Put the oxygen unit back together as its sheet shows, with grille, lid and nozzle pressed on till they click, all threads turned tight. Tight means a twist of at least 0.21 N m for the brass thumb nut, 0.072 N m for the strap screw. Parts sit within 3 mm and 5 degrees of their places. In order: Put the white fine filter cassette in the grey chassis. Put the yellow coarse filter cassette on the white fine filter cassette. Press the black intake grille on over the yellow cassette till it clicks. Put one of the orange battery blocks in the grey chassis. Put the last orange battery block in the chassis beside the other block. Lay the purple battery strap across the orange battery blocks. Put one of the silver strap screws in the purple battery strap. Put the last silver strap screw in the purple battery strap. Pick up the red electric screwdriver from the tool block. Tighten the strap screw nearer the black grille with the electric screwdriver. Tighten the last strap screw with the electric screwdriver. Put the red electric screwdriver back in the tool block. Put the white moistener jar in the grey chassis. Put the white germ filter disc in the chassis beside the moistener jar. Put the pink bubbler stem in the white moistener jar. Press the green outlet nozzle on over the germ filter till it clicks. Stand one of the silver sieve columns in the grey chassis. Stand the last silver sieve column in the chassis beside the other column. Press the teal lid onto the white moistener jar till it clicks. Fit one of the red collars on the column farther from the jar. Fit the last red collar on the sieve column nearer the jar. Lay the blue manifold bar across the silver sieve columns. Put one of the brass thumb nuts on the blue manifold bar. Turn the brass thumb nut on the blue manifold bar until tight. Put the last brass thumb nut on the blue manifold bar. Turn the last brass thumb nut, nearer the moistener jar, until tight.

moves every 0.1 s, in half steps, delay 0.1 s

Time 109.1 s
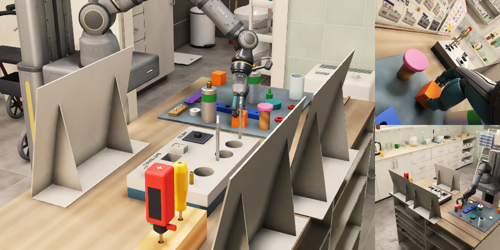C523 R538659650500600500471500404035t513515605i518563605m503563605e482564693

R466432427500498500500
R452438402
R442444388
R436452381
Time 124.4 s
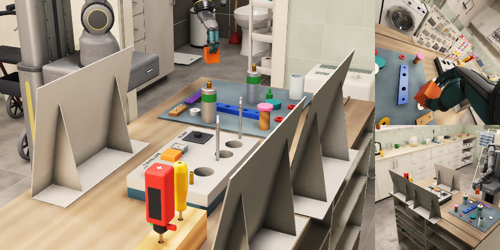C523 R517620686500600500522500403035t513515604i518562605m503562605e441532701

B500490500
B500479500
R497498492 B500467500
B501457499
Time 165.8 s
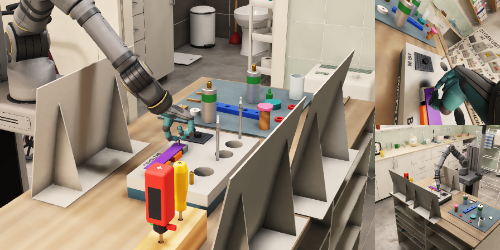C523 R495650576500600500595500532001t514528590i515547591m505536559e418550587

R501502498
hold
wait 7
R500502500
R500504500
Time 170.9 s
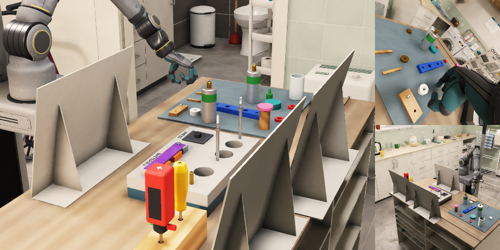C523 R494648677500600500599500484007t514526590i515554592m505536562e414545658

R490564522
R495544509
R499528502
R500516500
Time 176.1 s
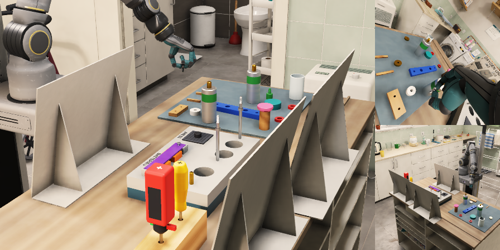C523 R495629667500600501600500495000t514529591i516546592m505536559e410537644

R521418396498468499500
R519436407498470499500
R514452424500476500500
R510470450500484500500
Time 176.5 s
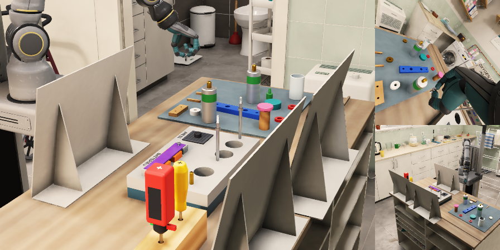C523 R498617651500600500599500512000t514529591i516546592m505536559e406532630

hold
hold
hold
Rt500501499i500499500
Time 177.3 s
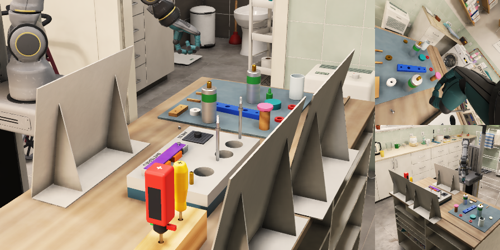C523 R499614647500600500599500517000t515532590i516544591m505536561e405532628

Rt500504500 B500476500
Rt500501499m500501500 B500500500
Ri500498499m500500498
hold
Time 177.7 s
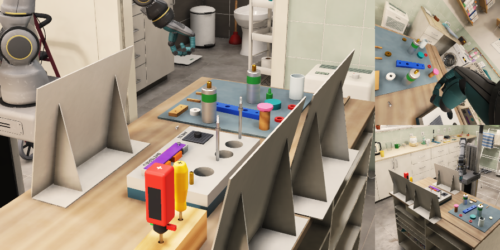C523 R496613641501600501599499517000t514534591i516544592m505537562e402532624

Rm500500498
hold
hold
hold
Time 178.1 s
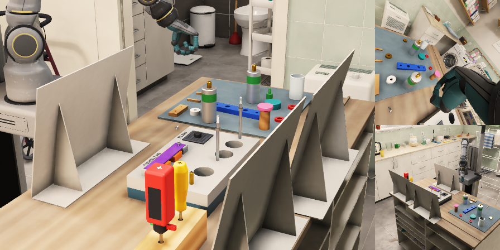C523 R498614644500600500599500517000t514533590i516543592m505537560e403532626

hold
hold
hold
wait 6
R500498500500496500500
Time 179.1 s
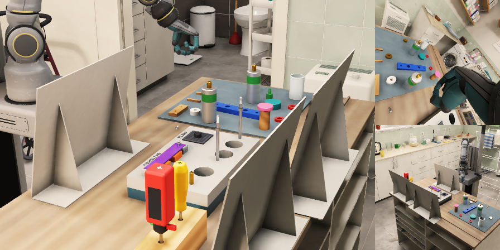C523 R498614645500600500599500517000t514533590i516543592m505537560e404532626

R500502504500488500500
R499524508500476500500
R498550510499464502500
R498566512499456502500
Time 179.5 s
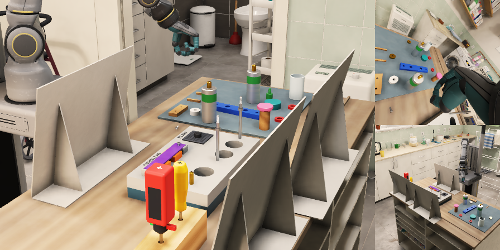C523 R498616646500600500597500525000t514533590i516543592m505537560e404532626

R498568512501452503500
R496562509502450501500
R497556507500450500500
R495552507500450500500
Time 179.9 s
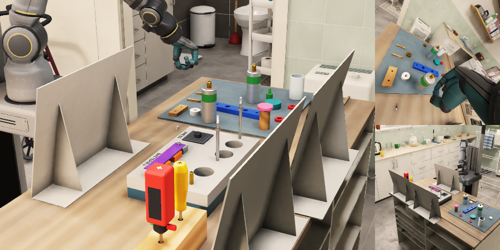C523 R497627648498600499587502549000t514533590i516543592m505537560e412534624

R495548507500450500500
R496546505500450500500
R496542505500450500500
R494540504500450500500
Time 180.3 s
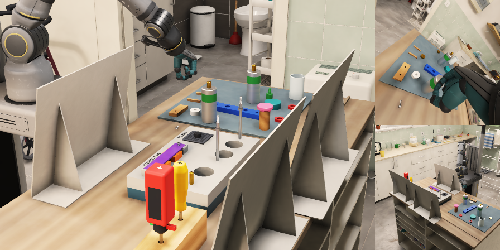C523 R496635649498600498570503572000t514533590i516543592m505537560e420538619

R494538504500450500500
R495536502500450500500
R493534502500450500500
R494532500499450502500
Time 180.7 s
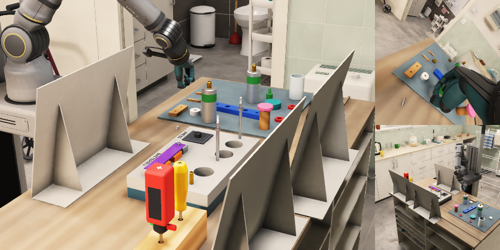C523 R496641650499600497547503588000t514533590i516543592m505537560e427543616

R494530500499450502500
R493528502499450502500
R493526502500450500500
R494526500500450500500
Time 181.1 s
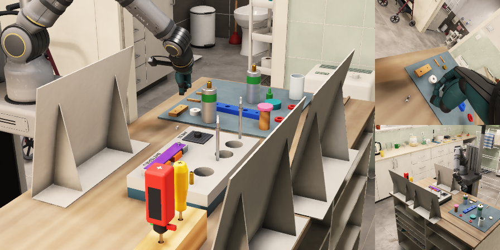C523 R495646650499600497520504598000t514533590i516543592m505537560e433548614

R494524500500450500500
R494524500500450500500
R492522499500450500500
R493522497500450500500
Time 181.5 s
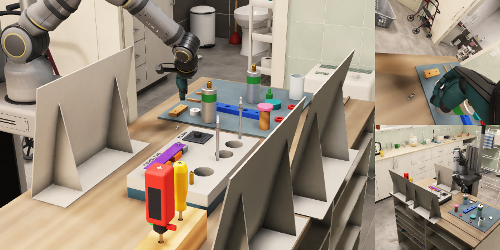C523 R494651651500600496492504600000t514533590i516543592m505537560e438553613

R493520497498450499500e525530514
R493520497498452499500
R492518499498452499500
R493518497500450500500
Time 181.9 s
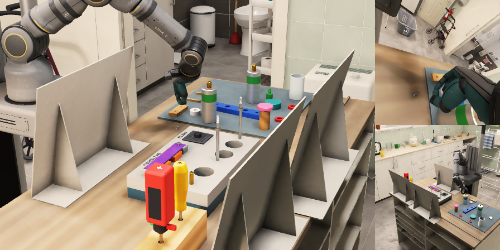C523 R493654650502600496464504593000t514533590i516543592m505537560e443559614

R493518497500450500500
R493516497500450500500
R493516497498450499500
R493516497498450499500
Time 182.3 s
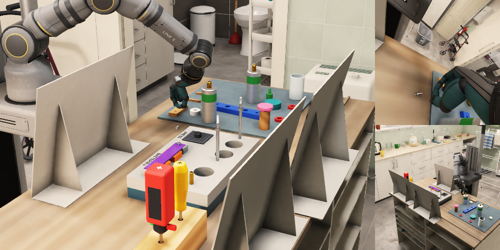C523 R491657650503600497440504580000t514533590i516543592m505537560e446564616

R493516495498450499500
R493516495500450500500
R491516495500452500500
R493516495500456500500
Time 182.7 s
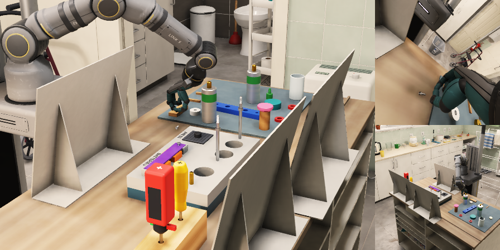C523 R490660650504600497420505560000t514533590i516543592m505537560e449568619

R493516495498462499500
R495518496498472499500
R494520498500482500500
R497518497
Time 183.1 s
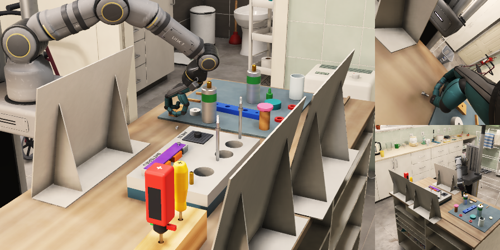C523 R489663649505600497409505542000t514533590i516543592m505537560e450572621

R499516497
hold
hold
hold
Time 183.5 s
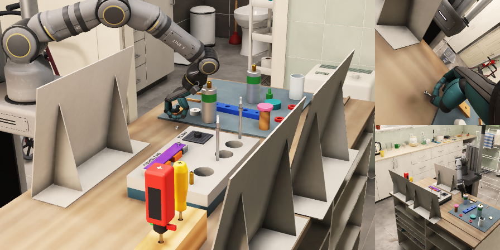C523 R489665649505600498408505540000t514533590i516543592m505537560e451574622

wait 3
Rt501499500i500501500
Rt500495500i499506500m500500502
Rt500493501i499510500
Rt500494500
Rt500496500m500500502
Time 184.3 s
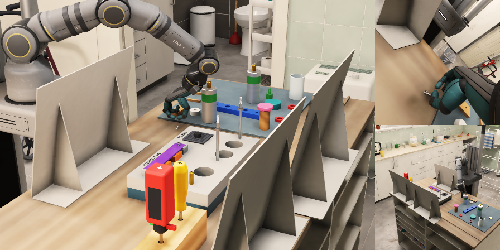C523 R489665649505600498408505540003t514528591i515550592m506537561e451574622

Rm500500501
hold
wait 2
R501508498
R499518497
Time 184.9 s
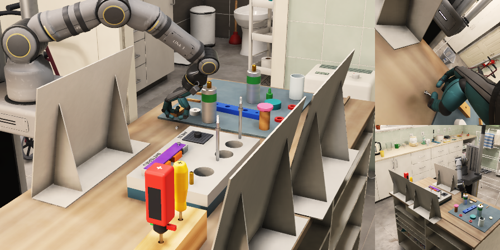C523 R489666649505600498408505540007t514526590i515553592m506537562e451574622

R499524497499500497500
R499528497
R501528498
R501526498500500500500
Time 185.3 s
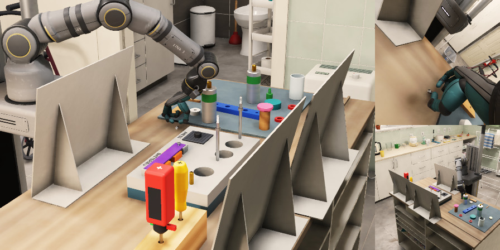C523 R489670649505600497408506540007t514526590i515553592m506537562e452576622

R501518498
R499510497
hold
hold
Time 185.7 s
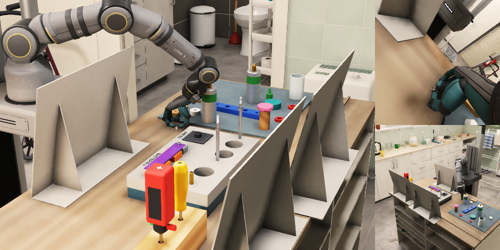C523 R490673649505600497408506540007t514526590i515553592m506537562e453578622

hold
Rt500506500i500495500
hold
Ri500495500
Ri500495500
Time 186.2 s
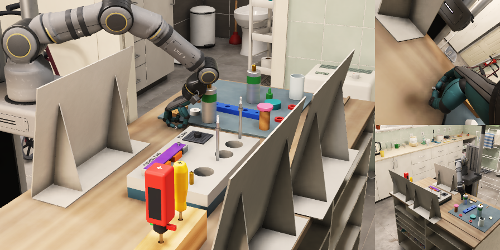C523 R489673649505600497408506540000t514530590i515549592m506537562e453578622

Rt500502500i501495500
Rt500502500i501495499
Rt500503500
Rt500500499i500499499
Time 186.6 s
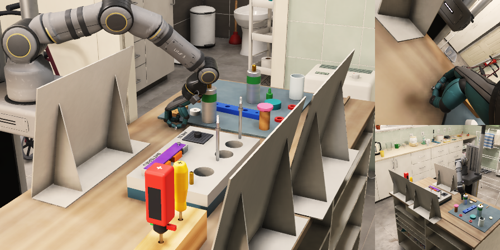C523 R489673649505600497408506540000t514532591i516545592m506537562e453578622

Rt501502498i501497498m500500498
Rm500500497
Rt501503498i501496498
Rt500502499i500497499m500500497
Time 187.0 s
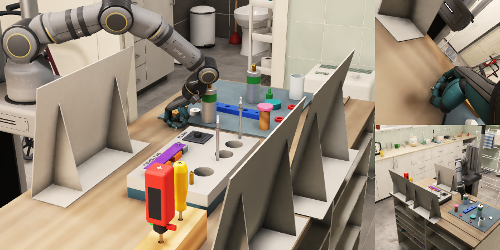C523 R489673649505600497408506540000t515532590i517544592m506537560e453578622

Ri499498499m500500497
hold
Ri500498499
hold
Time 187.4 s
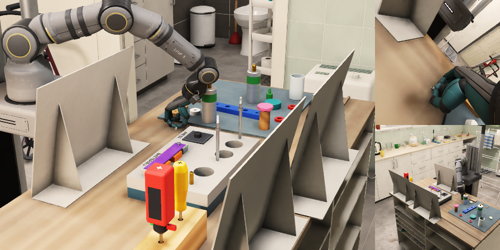C523 R489673649505600497408506540000t515532590i516544592m506537557e453578622

hold
R500494500
R500490500
R500484500
R499480497
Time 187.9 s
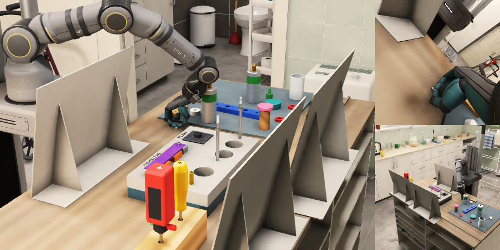C523 R490672649505600497408506540000t515532590i516544592m506537557e452578622

R499476497
R499476497
R499482497
hold
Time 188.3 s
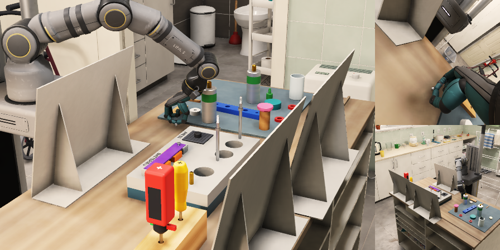C523 R489669649505600497408506540000t515532590i516544592m506537557e452576622

hold
hold
R500498500
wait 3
R499474497500502500500
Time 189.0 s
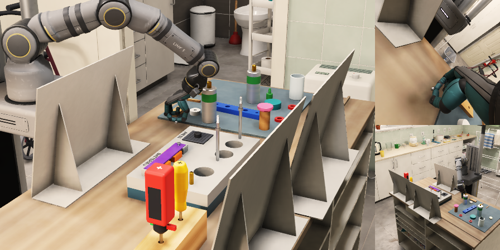C523 R490668649505600497408506540000t515532590i516544592m506537557e452575622

R501450498497504501500
R502438501494516504500
R506440502489528506500
R509450504486538509500
